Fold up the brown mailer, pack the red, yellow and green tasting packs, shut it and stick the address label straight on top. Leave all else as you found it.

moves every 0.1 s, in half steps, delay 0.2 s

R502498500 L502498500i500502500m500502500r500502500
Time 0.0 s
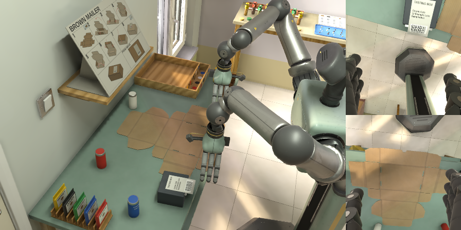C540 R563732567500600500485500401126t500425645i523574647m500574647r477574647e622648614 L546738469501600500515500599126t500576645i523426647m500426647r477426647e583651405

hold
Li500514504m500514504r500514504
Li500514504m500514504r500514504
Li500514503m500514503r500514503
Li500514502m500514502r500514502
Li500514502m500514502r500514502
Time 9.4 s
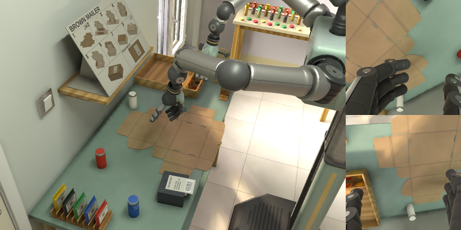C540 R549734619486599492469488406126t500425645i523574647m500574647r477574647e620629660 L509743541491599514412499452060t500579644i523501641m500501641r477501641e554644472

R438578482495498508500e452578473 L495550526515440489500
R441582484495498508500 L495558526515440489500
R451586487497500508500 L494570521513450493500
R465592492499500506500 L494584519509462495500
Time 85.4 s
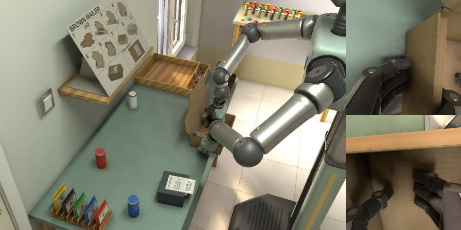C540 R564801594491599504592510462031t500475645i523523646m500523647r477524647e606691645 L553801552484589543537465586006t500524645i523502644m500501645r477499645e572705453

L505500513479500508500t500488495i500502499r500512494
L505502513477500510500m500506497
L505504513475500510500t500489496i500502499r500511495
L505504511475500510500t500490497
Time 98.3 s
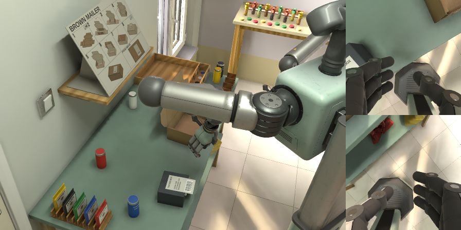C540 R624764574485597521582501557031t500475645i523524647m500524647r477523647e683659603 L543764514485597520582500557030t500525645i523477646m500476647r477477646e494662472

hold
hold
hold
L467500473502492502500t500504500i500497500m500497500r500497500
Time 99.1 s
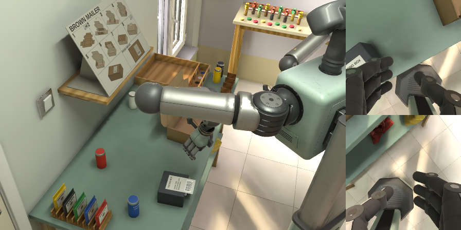C540 R624764574485597521582501557031t500475645i523524647m500524647r477523647e683659603 L535764509483596521579501562036t500527645i523474646m500474647r477474646e491662458

L416502437504484504500t500512500i500488500m500488500r500489500e531514352
L416500437503482506500t500513500i500488500m500488500r500488500e542510368
L418500439504482504500t500513500i500488500m500488500r500488500
L418502437504482504500t500513500i500488500m500488500r500488500
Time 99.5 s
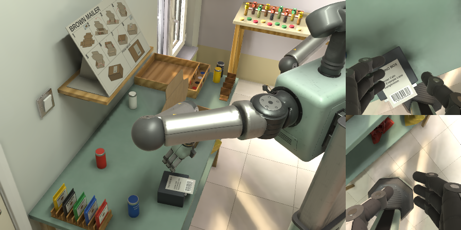C540 R624764573485597521582500558031t500475645i523524647m500524647r477523647e683659603 L515765495478595521570501571061t500540645i523461647m500461647r477461646e494665424

L416502435504482504500t500510500r500491500
L414500435503482506500
L418500437503484506500
L418500439504484504500
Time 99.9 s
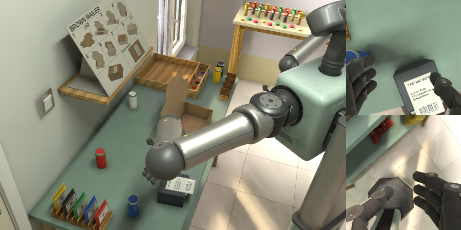C540 R624764574485597521582500557031t500475645i523524647m500524647r477523647e683659603 L496765482472594519559501580089t500554645i523447647m500447647r477447647e506667400

L416500437504482504500
L418500439504482504500e529508473
L418500437502482504500e520506478
L418500439503482506500e515504487
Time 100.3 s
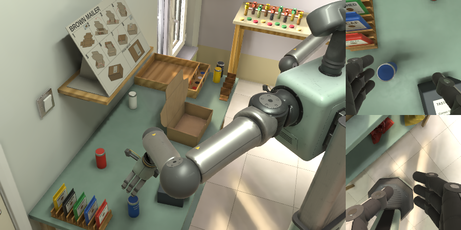C540 R624764574485597521582500557031t500475645i523524647m500524647r477523647e683659603 L477766468467593518549501587093t500556645i523446647m500446647r477445647e515667389

L418504439503484506500e509502493
L418518452502488504500e491504507
L423530464502492502500
L454522481
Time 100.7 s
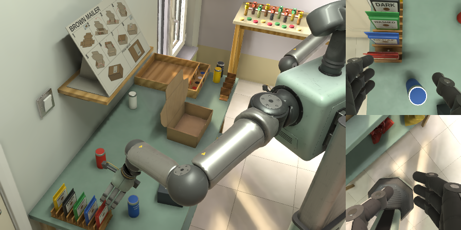C540 R624764574485597521582500557031t500475645i523524647m500524647r477523647e683659603 L458767455462591515537500593093t500556645i523446647m500446647r477445647e518668385

L487506493
hold
hold
hold
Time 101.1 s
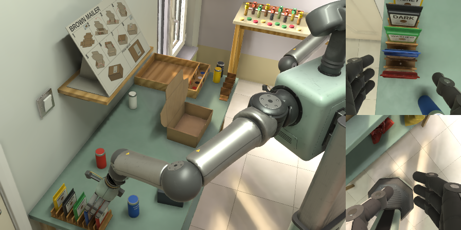C540 R623764574485597521582500557031t500475645i523524647m500524647r477523647e683659603 L447772450461591515534499594093t500556645i523446647m500446647r477445647e515668388

hold
L502500502
L504498502
hold
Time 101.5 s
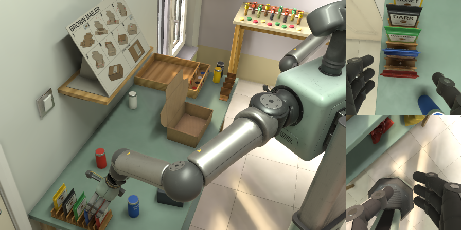C540 R624764574485597521582500557031t500475645i523524647m500524647r477523647e683659603 L447772450460591515534500594093t500556645i523446647m500446647r477445647e515668388

hold
hold
hold
L505526494e487492513
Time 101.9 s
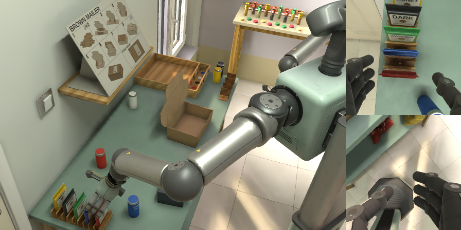C540 R624764574485597521582500557031t500475645i523524647m500524647r477523647e683659603 L447772450460591514534500594093t500556645i523446647m500446647r477445647e515668388

L507552491500502502500e475486526
L505556492e471490531
L502544498e475498530
L504534500e477502526
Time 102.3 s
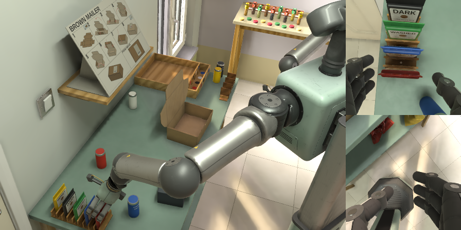C540 R624764574485597521582500557031t500475645i523524647m500524647r477523647e683659603 L448778449460591515534500594093t500556645i523446647m500446647r477445647e513666391

L504524500
L504514498
hold
hold
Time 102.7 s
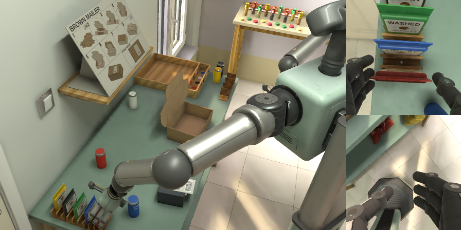C540 R624764574485597521582500557031t500475645i523524647m500524647r477523647e683659603 L448786449460591515534500594093t500556645i523446647m500446647r477445647e508666396

hold
Lt500493501m500505501
hold
Lt500493501
Lt500493501m500505500
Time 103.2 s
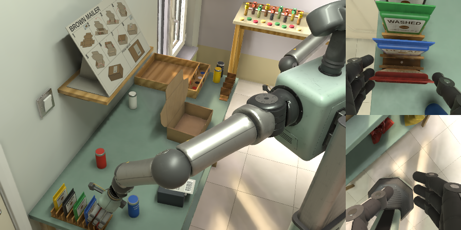C540 R624764574485597521582500557031t500475645i523524647m500524647r477523647e683659603 L448787449460590515534500594091t500556645i523446647m500446647r477445647e508666396

Lt500493500m500505500
Lt500493500m500505500
Lt500493500m500505500
Lt500493500m500505500
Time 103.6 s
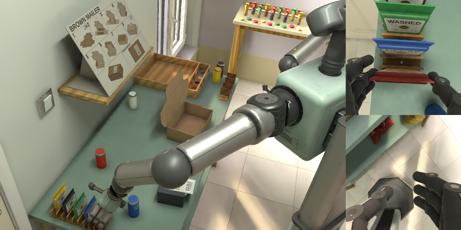C540 R624764574485597521582500557031t500475645i523524647m500524647r477523647e683659603 L448787449460590515534500594077t500547646i523446647m500452648r477445647e508666396

Lt500493500
Lt500493500
hold
Lt500493500
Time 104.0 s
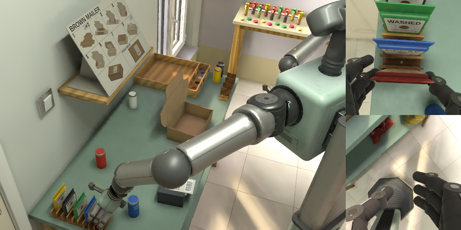C540 R624764574485597521582500557031t500475645i523524647m500524647r477523647e683659603 L448787449460590515534500594071t500542646i523446647m500454648r477445647e508666396

L504494500
L504472500
L502448498
L502428498
L504418498
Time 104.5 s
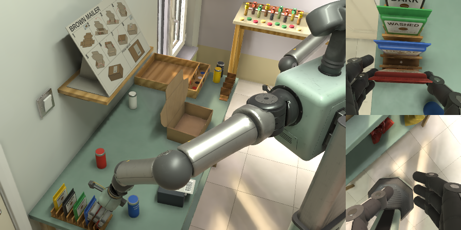C540 R624764574485597521582500557031t500475645i523524647m500524647r477523647e683659603 L448783449460590515534500594070t500540647i523446647m500453648r477445647e509666395

L504404500
L506400503500498498500e527494471
L518408520500494496500e514500485
L536428542503488494500e498504502
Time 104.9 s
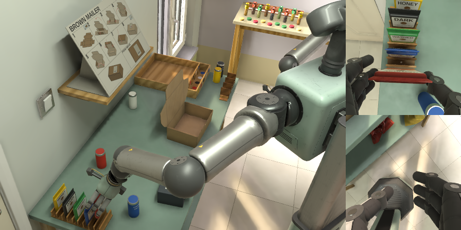C540 R624764574485597521582500557031t500475645i523524647m500524647r477523647e683659603 L448765449460590515534500594070t500540647i523446647m500452648r477445647e516663387

L552462564503482492500
L564488581503480490500
L568500585503478488500
L570502583503476488500
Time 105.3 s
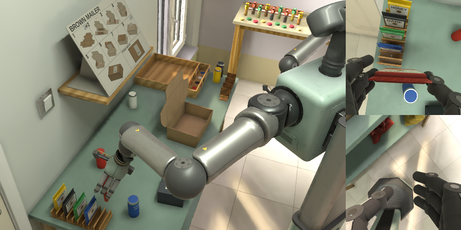C540 R624764574485597521582500557031t500475645i523524647m500524647r477523647e683659603 L457752459462592513524497597070t500540647i523446647m500452648r477445647e517663387

L572500584505476488500
L572500582505478490500
L570500583505478490500
L570500583505476488500e450502593
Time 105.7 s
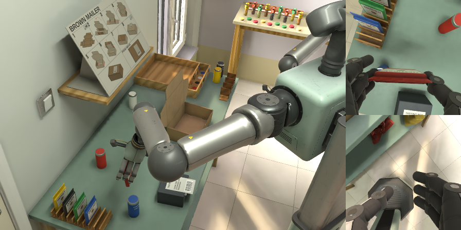C540 R624764574485597521582500557031t500475645i523524647m500524647r477523647e682659603 L472753477468594510507492599070t500540647i523446647m500452648r477445647e506664399

L570500581503476488500e454498598
L568498583503478490500
L572500584505478488500e469496605
Re500500500 L572500584505476488500e477482608
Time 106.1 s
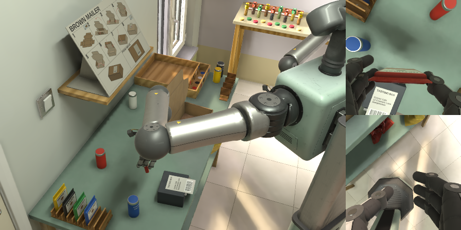C540 R624764574485597521582500557031t500475645i523524647m500524647r477523647e682659603 L487754495474596508489489599070t500540647i523446647m500452648r477445647e496665418

Re500500500 L568500581505476490500e483470613
L568500581505476490500e492462616
L566500581505478490500e501460611
L566500583505478488500e509466607
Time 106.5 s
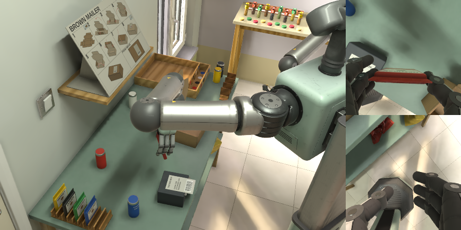C540 R624764574485597521582500557031t500475645i523524647m500524647r477523647e682659603 L502754514481598507471487595070t500540647i523446647m500452648r477445647e491661442

L566500585505476488500e516476604
L562502587505474488500
L555506588505472486500
L551508592507472487500
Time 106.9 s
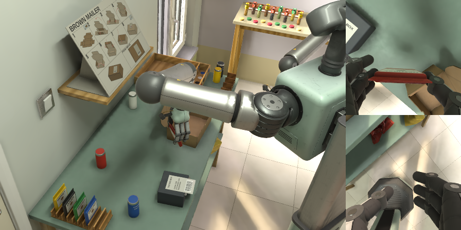C540 R624764574485597521582500557031t500475645i523524647m500524647r477523647e682659603 L516755532487599507454488588070t500540647i523446647m500452648r477445647e493654466

L545510595507470487500
L541510597507470487500
L539510596508470485500e531518567
L537512594508470485500
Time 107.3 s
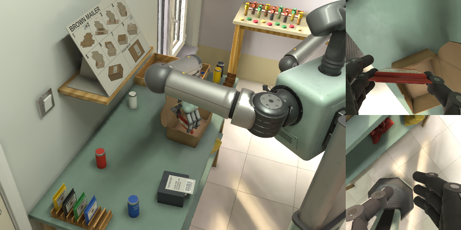C540 R624764574485597521582500557031t500475645i523524647m500524647r477523647e682659603 L527757553496599509434490574070t500540647i523446647m500452648r477445647e498657484

L537512594509470487500
L537514592507470487500
L535514596507470487500
L531522592507472489500
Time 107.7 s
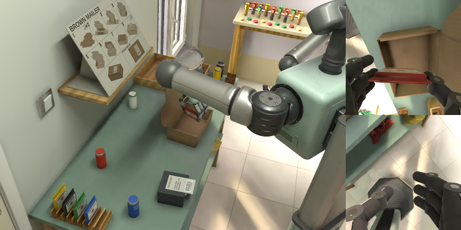C540 R624764574485597521582500557031t500475645i523524647m500524647r477523647e682659603 L536761575504599514418495557070t500540647i523446647m500452648r477445647e506662499

L523540587507482493500
L513554574504492496500
L504536541
L499510510
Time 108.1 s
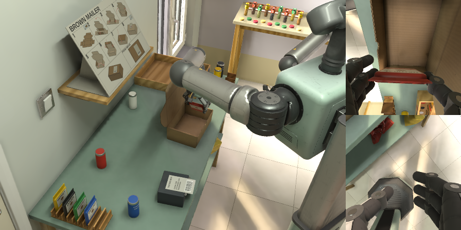C540 R624764574485597521582500557031t500475645i523524647m500524647r477523647e682659603 L542768595509598518409500542070t500540647i523446647m500452648r477445647e519670512

hold
hold
hold
hold
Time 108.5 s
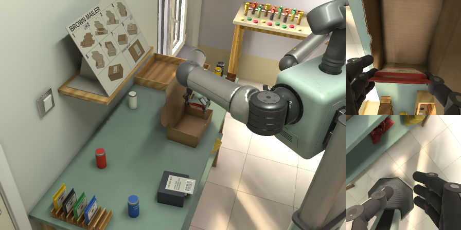C540 R624764574485597521582501557031t500475645i523524647m500524647r477523647e682659603 L542771599509598519409500541070t500540647i523446647m500452648r477445647e524673517

L498500496
hold
L499498494
hold
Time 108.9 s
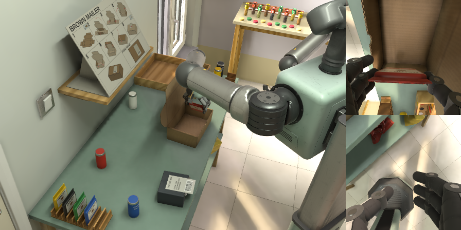C540 R624764574485597521582501557031t500475645i523524647m500524647r477523647e682659603 L542772598509598519409500541070t500540647i523446647m500452648r477445647e524673516

hold
hold
L494536499
L488574503
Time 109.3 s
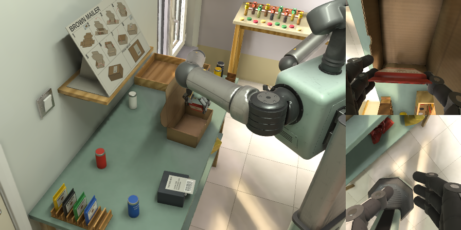C540 R624764574485597521582501557031t500475645i523524647m500524647r477523647e682659603 L542772598509598519409500541070t500540647i523446647m500452648r477445647e524673516

L490580501
L496558500
L497542488500500502500
L494530479498498502500
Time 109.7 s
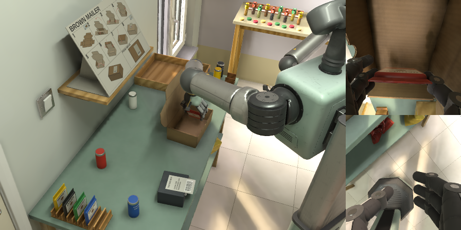C540 R624764574485597521582501557031t500475645i523524647m500524647r477523647e682659603 L540785599509598519409500541070t500540647i523446647m500452648r477445647e528681518

L492524477496498502500
L490524479496500504500
L492528481494500503500
L496532483494500503500
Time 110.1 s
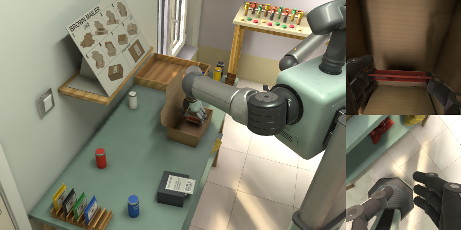C540 R624764574485597521582501558031t500475645i523524647m500524647r477523647e682659603 L538793596507598517409500541070t500540647i523446647m500452648r477445647e530685518

L497532488496500504500
L497530490496500502500
L499516494
L500502496
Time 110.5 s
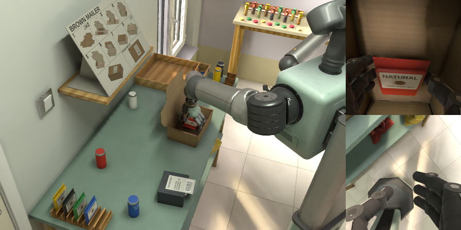C540 R624764574485597521582501557031t500475645i523524647m500524647r477523647e682659603 L537800593505599512409500541070t500540647i523446647m500452648r477445647e535689519

hold
hold
hold
hold
L501498494
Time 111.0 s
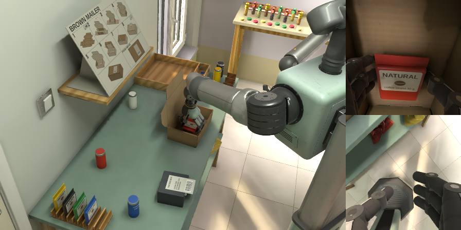C540 R624764574485597521582501557031t500475645i523524647m500524647r477523647e682659603 L537802593505599512409500541070t500540647i523446647m500452648r477445647e537691520

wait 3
Lt500505500m500495500
Lt500507500
Lm500495500
Lt500507500m500496500
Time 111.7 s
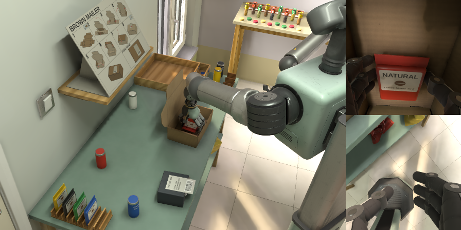C540 R624764574485597521582501557031t500475645i523524647m500524647r477523647e682659603 L537802593505599512409500541072t500541647i523446647m500451648r477445647e537691520

Lt500507499m500498499
Lt500506499
Lt500505499
Lt500505499
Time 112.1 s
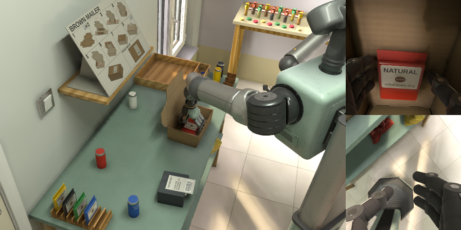C540 R624764574485597521582501557031t500475645i523524647m500524647r477523647e682659603 L537802593505599512409500541084t500548647i523446647m500446648r477445647e537691520

Lt500504499
hold
hold
L503454494
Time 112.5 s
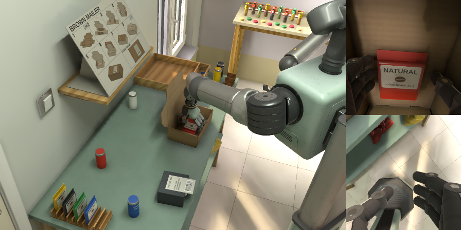C540 R624764574485597521582501557031t500475645i523524647m500524647r477523647e682659603 L537802593505599512409500541090t500554646i523446647m500446647r477445647e537691520

L505410490t500501500
L502394484500500500500e441428484
L499402470498500500500
L491420445
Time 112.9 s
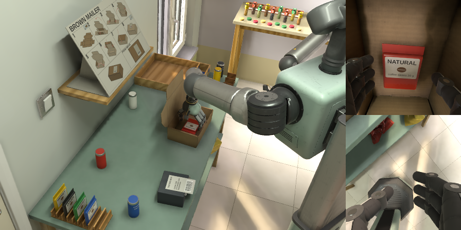C540 R624764574485597521582501557031t500475645i523524647m500524647r477523647e682659603 L538792592505599512409500541091t500555645i523446647m500446647r477445647e530685518

L484442420
L479456405500504500500
L476462403498508502500
L472472401497520506500
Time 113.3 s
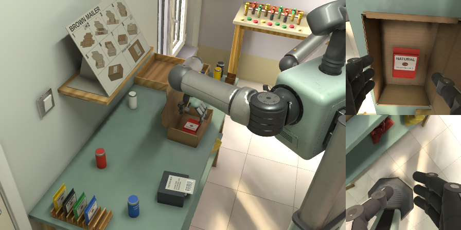C540 R624764574485597521582501558031t500475645i523524647m500524647r477523647e683659603 L536775582504599511409499541092t500556645i523446647m500446647r477445647e515673508

L470478400497532512500
L470486402494542516500
L463490404494548518500
L457494407494548518500e472474439
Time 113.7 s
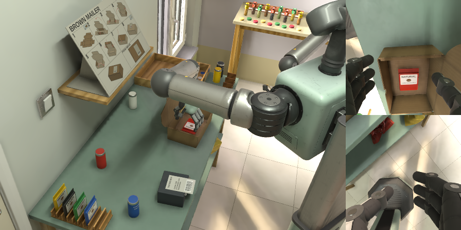C540 R624764574485597521582501557031t500475645i523524647m500524647r477523647e683659603 L530768560501599510416495554092t500556645i523446647m500446647r477445647e502667491

L451494411494546516500e476476437
L440494416495540514500e479480434
L432496419495536514500
L423496428495530512500
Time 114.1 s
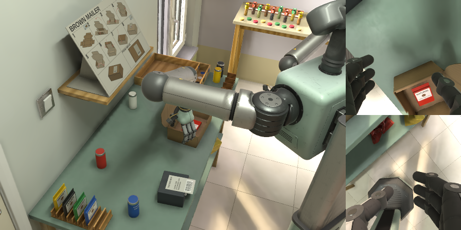C540 R624764574485597521582501557031t500475645i523524647m500524647r477523647e683659603 L520767540491599508441488580092t500556645i523446647m500446647r477445647e495661477

L418498437495524512500
L416498439495520510500
L415498443495520510500
L415498443495520510500
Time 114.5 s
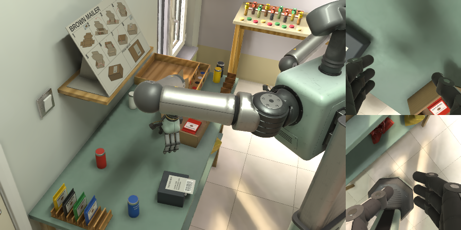C540 R624764574485597521582500557031t500475645i523524647m500524647r477523647e683659603 L503766525484598508463487592092t500556645i523446647m500446647r477445647e491659460

L413498443495520510500e502496438
L415498445497520510500e504504438
L415498443497520510500e506512436
L415498441497518510500e508514441
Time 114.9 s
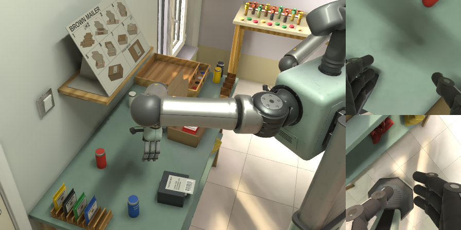C540 R624764574485597521582500557031t500475645i523524647m500524647r477523647e683659603 L484766513479597507478488597092t500556645i523446647m500446647r477445647e491659444

L413498441497518510500
L415498443495520510500
L417498445495520510500
L417498445497520510500
